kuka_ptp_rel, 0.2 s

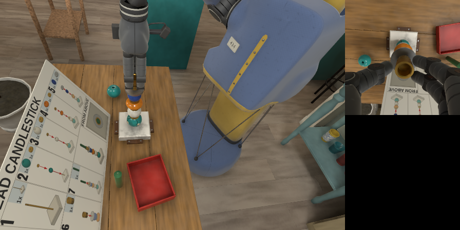R joints 133 20 -106 106 -78 38 110, 664 10 263, 0 1 -100, 43 90 0, 32, tips 0 -28 176, 15 26 178, -15 27 178. Torso joints 464. Camera 862 399 663, -44 -44 -79, -82 54 16

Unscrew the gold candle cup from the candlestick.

PTP_REL {A1 0.08, A2 -0.12, A3 -0.08, A4 -0.16, A5 0.05, A6 0.28, A7 19.83}
GRIP(31.9)
